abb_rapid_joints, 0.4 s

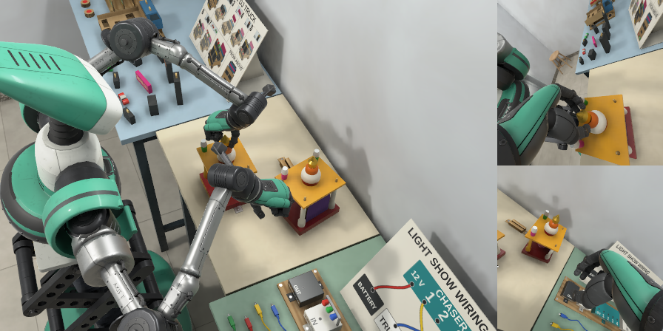R joints 105 86 -69 128 -97 84 -138, 436 -301 284, 0 0 -100, 100 0 0, 25, tips 14 27 125, 24 67 125, 6 67 125, -10 41 66, -21 39 59. L joints 142 -11 -133 72 147 -106 173, 438 -2 224, 1 0 -100, 51 -86 0, 30, tips 15 -24 124, 23 -69 126, 6 -69 126, -10 -40 66, -21 -39 59. Torso joints 219. Base. Camera 126 -907 1265, 25 59 -77, 92 -39 0
T_ROB_R: MoveAbsJ [105.4,86.0,-68.8,127.8,-97.1,84.0,-138.5], vmax, fine, tool0;
T_ROB_R: g_MoveTo 25.0;
T_ROB_R: Set_thumb [14.4,26.6,124.6];
T_ROB_R: Set_index [23.8,66.6,125.4];
T_ROB_R: Set_middle [6.0,66.7,125.5];
T_ROB_R: Set_ring [-9.7,40.5,66.1];
T_ROB_R: Set_little [-21.5,39.3,59.4];
T_ROB_L: MoveAbsJ [141.7,-11.1,-133.1,71.7,146.9,-105.6,173.2], vmax, fine, tool0;
T_ROB_L: g_MoveTo 29.5;
T_ROB_L: Set_thumb [14.9,-24.4,124.4];
T_ROB_L: Set_index [23.1,-68.8,125.5];
T_ROB_L: Set_middle [6.1,-69.0,125.5];
T_ROB_L: Set_ring [-9.7,-39.9,66.0];
T_ROB_L: Set_little [-21.1,-39.5,59.2];
Set_torso [219.2];
Set_base [0.0,0.0,0.0];

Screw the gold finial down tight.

T_ROB_R: g_MoveTo 24.8;
T_ROB_R: Set_thumb [14.5,26.3,124.5];
T_ROB_R: Set_index [23.7,66.8,125.4];
T_ROB_R: Set_ring [-9.8,40.6,65.4];
T_ROB_R: Set_little [-21.3,39.4,59.4];
T_ROB_L: MoveAbsJ [141.6,-10.9,-132.9,71.9,146.7,-105.6,173.0], vmax, fine, tool0;
T_ROB_L: g_MoveTo 29.4;
T_ROB_L: Set_thumb [15.0,-24.4,124.4];
T_ROB_L: Set_index [23.0,-68.0,125.5];
T_ROB_L: Set_middle [6.1,-68.9,125.5];
T_ROB_L: Set_ring [-9.9,-40.7,65.7];
T_ROB_L: Set_little [-21.2,-39.5,59.0];
Set_base [0.0,0.2,0.0];
